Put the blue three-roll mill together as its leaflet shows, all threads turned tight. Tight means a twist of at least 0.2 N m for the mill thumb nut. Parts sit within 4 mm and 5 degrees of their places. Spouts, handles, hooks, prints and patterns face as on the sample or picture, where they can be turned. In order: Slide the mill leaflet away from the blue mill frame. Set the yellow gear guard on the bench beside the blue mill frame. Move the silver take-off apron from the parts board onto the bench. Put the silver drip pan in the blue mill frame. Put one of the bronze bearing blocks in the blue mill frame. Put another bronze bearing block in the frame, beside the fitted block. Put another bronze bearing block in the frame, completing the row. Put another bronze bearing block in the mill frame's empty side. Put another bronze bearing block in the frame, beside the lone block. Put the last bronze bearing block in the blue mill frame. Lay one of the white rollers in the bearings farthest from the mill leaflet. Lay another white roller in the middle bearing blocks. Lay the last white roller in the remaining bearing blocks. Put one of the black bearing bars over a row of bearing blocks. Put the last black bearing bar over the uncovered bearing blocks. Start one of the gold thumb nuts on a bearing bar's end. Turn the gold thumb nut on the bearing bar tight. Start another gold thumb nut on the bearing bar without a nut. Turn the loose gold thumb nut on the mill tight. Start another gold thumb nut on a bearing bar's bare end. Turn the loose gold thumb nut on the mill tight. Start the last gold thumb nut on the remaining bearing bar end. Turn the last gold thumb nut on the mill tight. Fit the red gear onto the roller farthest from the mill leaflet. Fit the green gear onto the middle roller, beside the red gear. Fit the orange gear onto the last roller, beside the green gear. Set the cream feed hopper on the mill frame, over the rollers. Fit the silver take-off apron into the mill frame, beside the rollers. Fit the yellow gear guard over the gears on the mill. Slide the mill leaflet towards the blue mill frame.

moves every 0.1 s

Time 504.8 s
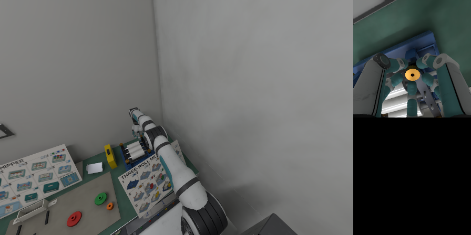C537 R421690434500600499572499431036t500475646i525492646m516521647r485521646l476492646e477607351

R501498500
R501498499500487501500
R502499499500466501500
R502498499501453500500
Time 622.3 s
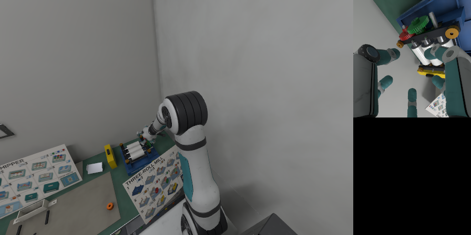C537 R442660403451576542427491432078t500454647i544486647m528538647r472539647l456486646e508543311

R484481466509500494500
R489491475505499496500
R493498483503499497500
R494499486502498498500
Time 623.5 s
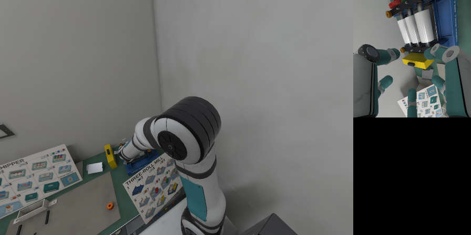C537 R424655365463572559435525428078t500454647i544486647m528538647r472538647l456486646e507537290

R478500452509494491500
R479505455508495490500
R481512460507497488500
R484521466507498486500
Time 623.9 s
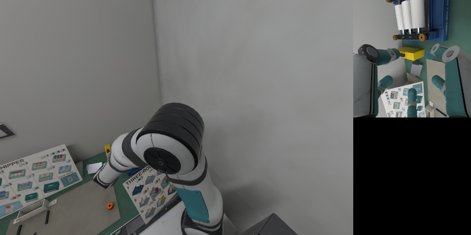C537 R414657345470569566446545429078t500454647i544486647m528538647r472538647l456486646e499539286

R486529471506500484500
R487534475505501483500
R488537477505502483500
R489538477505503483500
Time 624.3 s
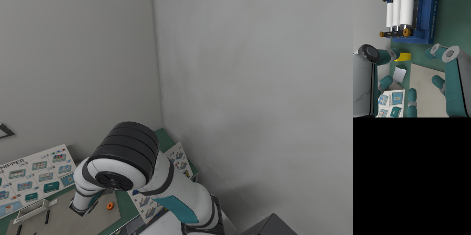C537 R409672333489568573459564435078t500454647i544486647m528538647r472538647l456486646e478549283

R489538476505504483500
R488539476505505484500
R487540476504506484500
R488538477503507485500
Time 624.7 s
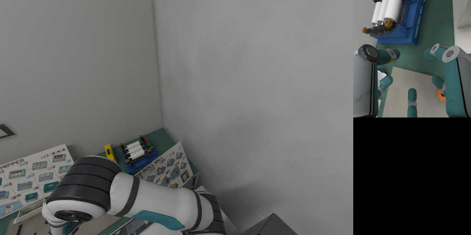C537 R404690323512562578473577443078t500454647i544486647m528538647r472538647l456486646e456568277

R490535478502507487500
R493526484501505491500
R496515491501503495500
R499506496
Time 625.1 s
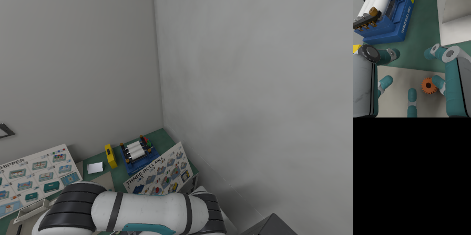C537 R401702316528556578481583447078t500454647i544486647m528538647r472538647l456486646e446585272

R501501498500500500500
hold
hold
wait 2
R502499501
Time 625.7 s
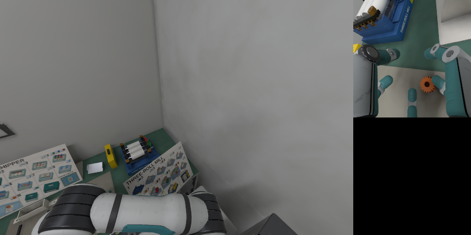C537 R401702315528556578481583447078t500454647i544486647m528538647r472538647l456486646e445586272

hold
hold
hold
R502502501
R502506501500501500500
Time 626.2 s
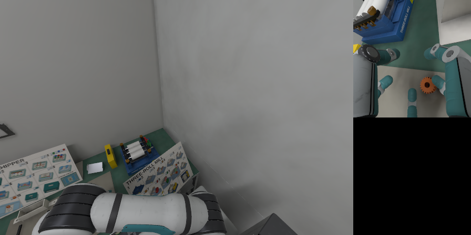C537 R401703316528556578481583447078t500454647i544486647m528538647r472538647l456486646e445586272

R502510501
R502513501
R502514501
R502512500
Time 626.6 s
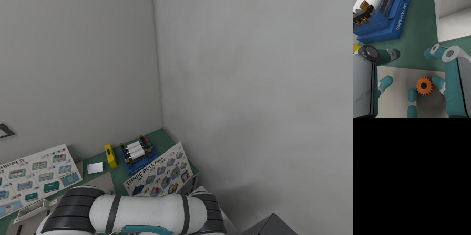C537 R401709316529556578480583448078t500454647i544486647m528538647r472538647l456486646e443591273

R502507500
R501503500t500502500i498501500m498498500r501498500l501500500
R501501499t500505500i494502500m496495500r503495500l505502500
R501501498t500509500i491503500m494493500r505492500l508503500
